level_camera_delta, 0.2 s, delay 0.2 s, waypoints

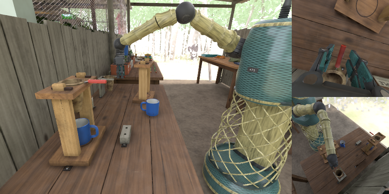R -192 261 1136, 0 100 0, -1 0 -100, 46. Base. Camera 1187, 1 36 93, 100 -2 0

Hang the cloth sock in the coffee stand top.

R500501500501498500465 B500500500
